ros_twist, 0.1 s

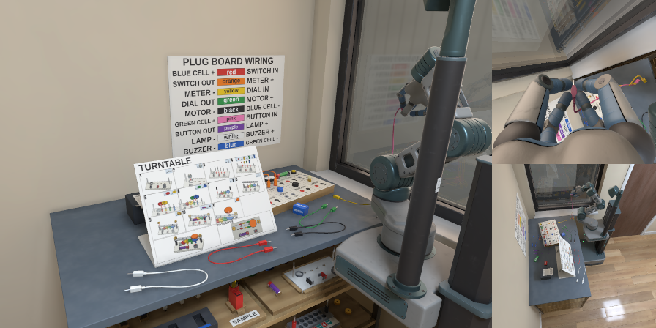R 295 -258 394, 62 -41 -67, -4 84 -55, 17, tips 0 -18 158, 18 0 157, 0 18 157, -18 0 157. Base. Camera -468 866 610, 81 -49 -33, -51 -86 2

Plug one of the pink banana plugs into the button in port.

twist: {linear: {x: 0.128, y: 0.048, z: 0.009}, angular: {x: -0.95, y: 0.87, z: 1.08}}
gripper: {position: 0.002}
thumb: {thumb_x: 0.000, thumb_y: 0.000, thumb_z: 0.000}
index: {index_x: 0.000, index_y: 0.000, index_z: 0.000}
middle: {middle_x: 0.000, middle_y: 0.000, middle_z: 0.000}
ring: {ring_x: 0.000, ring_y: 0.000, ring_z: 0.000}
cmd_vel: {linear: {x: 0.000, y: 0.000}, angular: {z: 0.00}}
